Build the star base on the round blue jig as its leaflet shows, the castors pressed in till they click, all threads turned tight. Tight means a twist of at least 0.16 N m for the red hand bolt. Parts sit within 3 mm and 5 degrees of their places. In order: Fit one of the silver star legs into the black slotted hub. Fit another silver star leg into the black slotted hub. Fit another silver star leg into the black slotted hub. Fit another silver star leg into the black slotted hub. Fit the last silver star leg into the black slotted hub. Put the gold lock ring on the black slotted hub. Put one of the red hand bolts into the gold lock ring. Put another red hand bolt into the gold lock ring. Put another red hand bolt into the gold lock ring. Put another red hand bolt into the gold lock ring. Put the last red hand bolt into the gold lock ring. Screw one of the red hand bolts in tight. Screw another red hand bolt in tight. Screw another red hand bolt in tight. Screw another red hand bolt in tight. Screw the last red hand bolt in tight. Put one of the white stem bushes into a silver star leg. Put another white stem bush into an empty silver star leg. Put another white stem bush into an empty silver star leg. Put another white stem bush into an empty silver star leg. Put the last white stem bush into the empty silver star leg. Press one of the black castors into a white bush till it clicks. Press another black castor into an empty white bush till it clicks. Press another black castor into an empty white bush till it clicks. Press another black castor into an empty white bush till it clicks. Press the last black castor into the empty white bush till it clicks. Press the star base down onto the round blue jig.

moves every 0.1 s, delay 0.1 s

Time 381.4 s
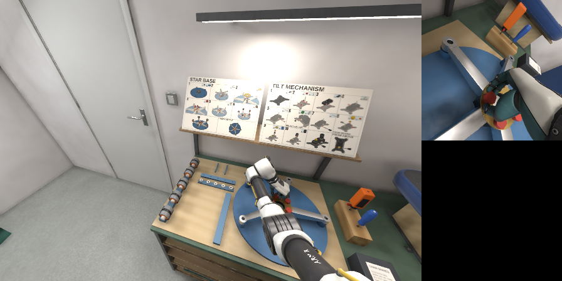C536 R590677367499600499597501476024t515528624i524567625m505566625r490543556l478542551e552620294 E487535

R500498499501449500500t500499500i500499500m500501499r500500501
R499498499501446500500t500499500i500499500m500501500r500499502l500500503
R500498498501445500500i500500501r500498506l501498505
R500498498501445500500t500499500i500501500m501501500r500499503l501497504
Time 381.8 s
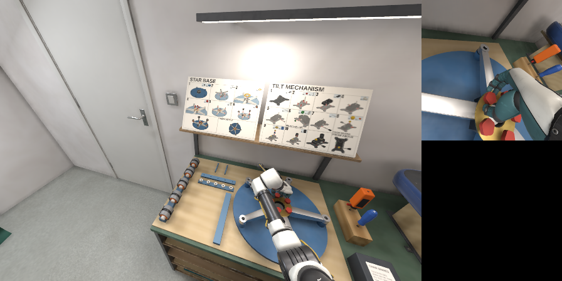C536 R590677368499600500590501543027t515526624i524568625m506568625r490543557l478542552e561630276 E487535

R500498499501446500500r500497504l501498504
R499498499501448500500r500498504l500499504
R500498500500450501500l500500503
R500498500500454501500
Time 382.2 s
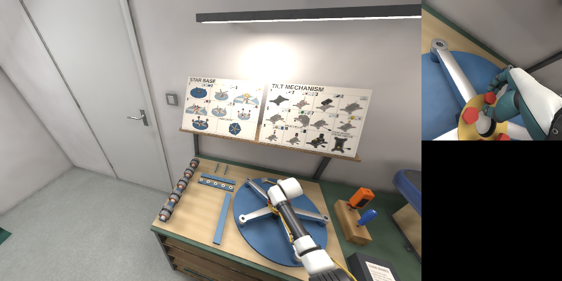C536 R590677367500600500535500594028t515525624i524568625m506569625r490539563l479539558e578629264 E487535

R500498500501458501500r500501501
R500499499501460501500r500501501
R501498500500460501500r500501501
R501498500499459500500
